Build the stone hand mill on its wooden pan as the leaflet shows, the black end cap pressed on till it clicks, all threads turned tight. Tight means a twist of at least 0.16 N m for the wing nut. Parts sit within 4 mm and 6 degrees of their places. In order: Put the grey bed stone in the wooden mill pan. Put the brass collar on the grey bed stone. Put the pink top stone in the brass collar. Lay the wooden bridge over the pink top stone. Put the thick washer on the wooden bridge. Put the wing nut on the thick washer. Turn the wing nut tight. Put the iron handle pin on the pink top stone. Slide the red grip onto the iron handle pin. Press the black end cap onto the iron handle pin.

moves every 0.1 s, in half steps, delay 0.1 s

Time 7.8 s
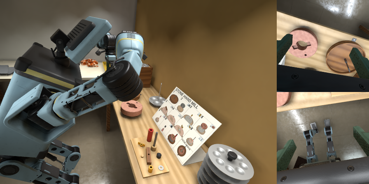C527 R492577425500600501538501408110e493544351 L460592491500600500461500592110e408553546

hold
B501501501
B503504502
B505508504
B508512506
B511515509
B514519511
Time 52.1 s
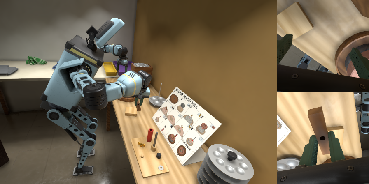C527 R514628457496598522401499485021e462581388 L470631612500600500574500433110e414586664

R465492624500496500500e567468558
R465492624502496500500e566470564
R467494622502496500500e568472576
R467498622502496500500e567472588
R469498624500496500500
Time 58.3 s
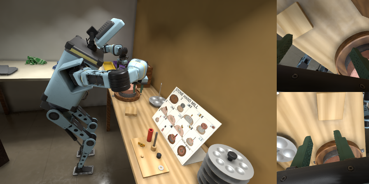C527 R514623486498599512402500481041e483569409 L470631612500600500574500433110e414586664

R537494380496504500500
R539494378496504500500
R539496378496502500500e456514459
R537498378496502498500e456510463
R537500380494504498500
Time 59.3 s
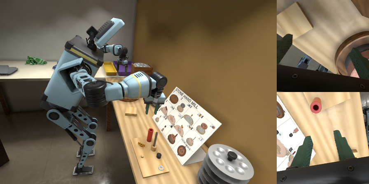C527 R533622420499600507401500488041e463579388 L470632612500600500574500433110e414586664

R539522380494504500500
R541526382494504498500
R539538384494506498500
R537550390494506500500
R534568406494506500500
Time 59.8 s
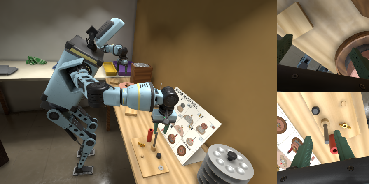C527 R542629387500600504400500492041e466580390 L470632612500600500574500433110e414586664

R529580424
R519574449496502498500
R512556475
R506530492
hold
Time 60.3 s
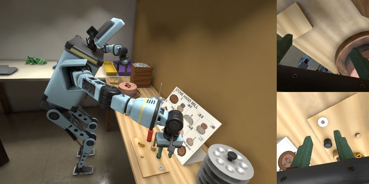C527 R547646369500600500400500495041e476587398 L470632612500600500574500433110e414586664

hold
R502500500
hold
hold
hold
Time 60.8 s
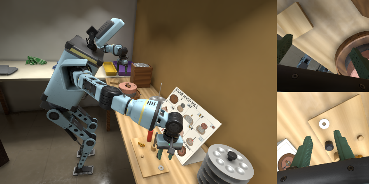C527 R548648369500600500400500495041e477587398 L470632612500600500574500433110e414586664

hold
R500514500
R498532500
R496552500
R496562500
R496562500
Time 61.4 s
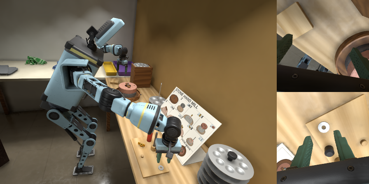C527 R547656369500600500400500495041e477590398 L470632612500600500574500433110e414586664

R498552500
R498536500
R500522500
R500510500
hold
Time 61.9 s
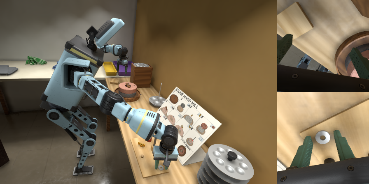C527 R547666369500600500400500495041e478596400 L470631612500600500574500433110e414586664

R500500500500500500460
hold
hold
hold
hold
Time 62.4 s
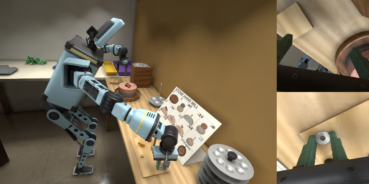C527 R547666369500600500400500495027e478596400 L470632612500600500574500433110e414586664

hold
R496480504
R491458510
R481442523e458456459
R470440538
R461440550
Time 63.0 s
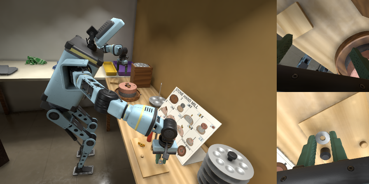C527 R544657372500600500400500495027e473590395 L470632612500600500574500433110e414586664

R456442569
R453444587
R450450599
R452456605
R453462611
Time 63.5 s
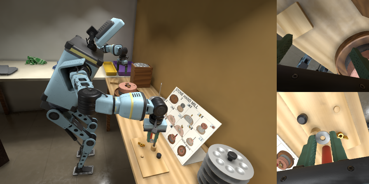C527 R532643394501600500400501495027e457585384 L470632612500600500574500433110e414586664

R453470613
R453474613
R455476618e514486507 Le500500502
R457480620e523482513
R459484618e533482518
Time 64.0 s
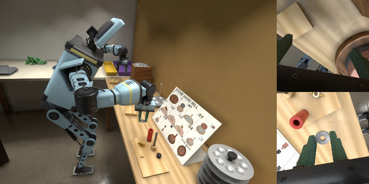C527 R521635424501600500400501495027e455584383 L470631612500600500574500433110e414586664

R459486618e543482525
R461488620e552480533
R461490620e558478540
R461492618e563470552
R463492618
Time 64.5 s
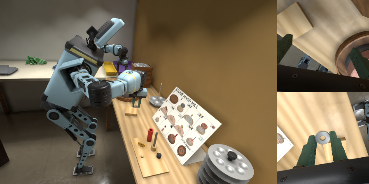C527 R511631456500600500400500495027e466579391 L470631612500600500574500433110e414586664

R463492618
R465492618
R465496618
R467496618e562470600
R469498618
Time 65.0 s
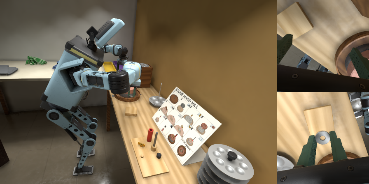C527 R501630488500600500400500495027e485572410 L470631612500600500574500433110e414586664

R469498620
R471500618
R473500619e531484620
R473500621
R477500621500500500500
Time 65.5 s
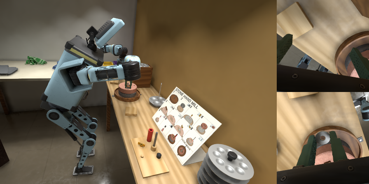C527 R494629521500600500400500495027e498566441 L470631612500600500574500433110e414586664

R481502621
R487504619
R496504606e488504605
R511504577
R521502545
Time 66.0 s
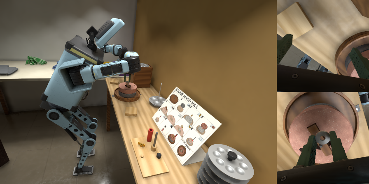C527 R490630552500600499400500495027e498567474 L470632612500600500574500433110e414586664

R517502519
hold
R502500498
hold
R500502500
R500508506
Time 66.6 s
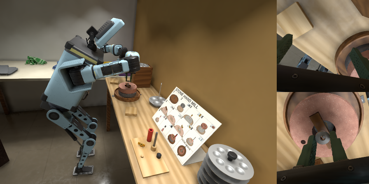C527 R493630556500600500400500495027e498568479 L470631612500600500574500433110e414586664

R499514512
R499516514
R499516514
R500516508
R500518502
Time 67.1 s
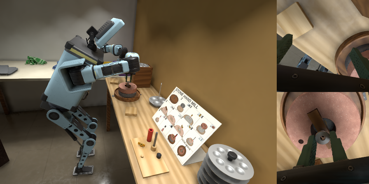C527 R493634558500600500400500495027e497570482 L470632612500600500574500433110e414586664

R500524500
R500528500
R500526500
R500518500
hold
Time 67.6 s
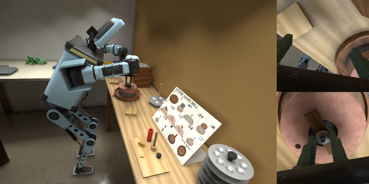C527 R493640559500600500400500495027e498573483 L470632612500600500574500433110e414586664

R500502500
hold
hold
R500500500500500500511
hold
hold
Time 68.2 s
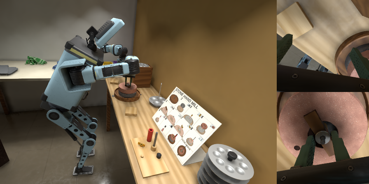C527 R493641559500600500400500495037e498574483 L470632612500600500574500433110e414586664

hold
R500496500
R500476500
R502456492500496500500
R508448464500480498500
R514452431500464496500
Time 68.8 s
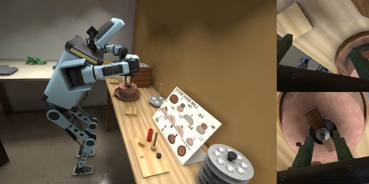C527 R493636558500600500400500494038e498571482 L470632612500600500574500433110e414586664

R520470401502460496500e512476399
R525490381502464496500
R525502375500470496500
R523506377500474498500
R523510377500478498500
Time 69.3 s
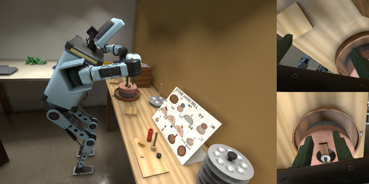C527 R498630532504600502407505463038e500567454 L470632612500600500574500433110e414586664

R523510379500480498500e474514372
R523512377500480498500e461512373
R523512377500480498500
R523514379500480498500
R523514379500480498500
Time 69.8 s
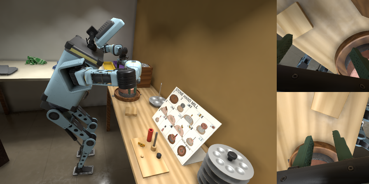C527 R504633499506600504417507445038e491572420 L470631612500600500574500433110e414586664

R523514379500480498500
R523516379500480498500e419524409
R525516379500482498500
R525514379502482498500
R523516379502480498500
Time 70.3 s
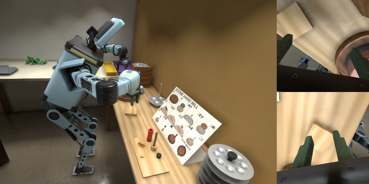C527 R510637466507600506428509431038e471580394 L470632612500600500574500433110e414586664

R525518377500478498500
R525518377500478498500
R525518381502478498500
R525516379502476498500
R523518381502472498500
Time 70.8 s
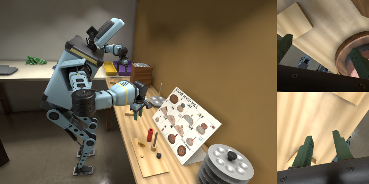C527 R516642432507599510443512419038e450587381 L470631612500600500574500433110e414586664

R523518383502468496500
R523518391502470496500
R517512419500478498500
R511508447500488500500
R506504474500494500500
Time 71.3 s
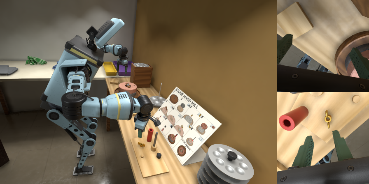C527 R521646403506599514464515408038e443589379 L470631612500600500574500433110e414586664

hold
hold
hold
hold
R502514504498502500500
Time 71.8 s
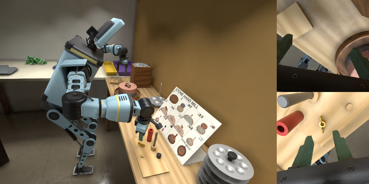C527 R522647400505599514467515407038e443589379 L470632612500600500574500433110e414586664

R502532506498506500500
R504550508500508500500
R504562508500508500500
R504560508500508498500
R504550508500506498500
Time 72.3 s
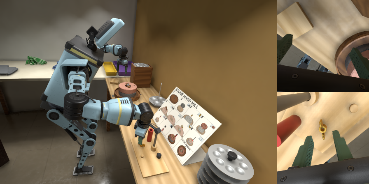C527 R522656401506599513462514409038e445590379 L470632612500600500574500433110e414586664

R502536506
R502522504
hold
hold
R500500500500500500463
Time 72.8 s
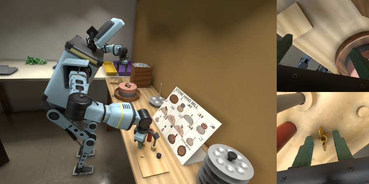C527 R523665403507599513460515410038e446591380 L470632612500600500574500433110e414586664

hold
hold
hold
hold
hold
